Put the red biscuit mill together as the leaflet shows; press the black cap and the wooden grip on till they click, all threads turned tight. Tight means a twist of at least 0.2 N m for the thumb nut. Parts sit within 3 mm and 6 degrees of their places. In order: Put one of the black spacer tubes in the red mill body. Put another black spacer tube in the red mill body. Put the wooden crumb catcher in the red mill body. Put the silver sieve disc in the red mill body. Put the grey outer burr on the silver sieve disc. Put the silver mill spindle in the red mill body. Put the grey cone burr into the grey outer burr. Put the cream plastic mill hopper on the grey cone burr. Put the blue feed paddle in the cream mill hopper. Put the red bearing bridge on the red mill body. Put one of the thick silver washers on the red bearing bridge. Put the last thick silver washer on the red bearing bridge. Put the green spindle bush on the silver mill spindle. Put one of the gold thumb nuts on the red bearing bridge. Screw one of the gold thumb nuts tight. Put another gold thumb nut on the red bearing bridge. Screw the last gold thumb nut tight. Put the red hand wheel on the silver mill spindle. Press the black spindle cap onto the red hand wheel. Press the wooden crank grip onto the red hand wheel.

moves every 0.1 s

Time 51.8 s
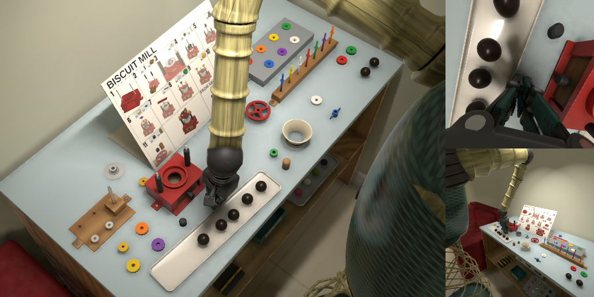C556 R504814418491599507423489563004e530646460

hold
hold
R501488500499500498500
R500474500498500497500
R499466500497500495500e506465484
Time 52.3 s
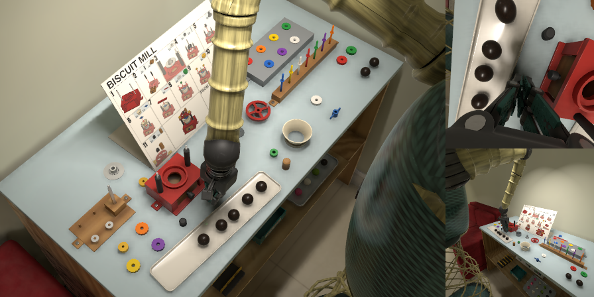C556 R504807419494600504423493563004e531639456

R498465500496500494505e514474502
R492465501496500496500e520483518
R487465503498500498507e524492531
R481465506e525499537
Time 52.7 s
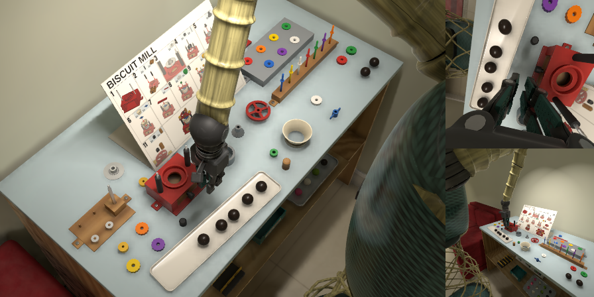C556 R499791420499600500423499563014e538625457

R476464507500500499507e524503537
R471467508e520508533
R467472509500500500508e514513528
R465480510e506519524
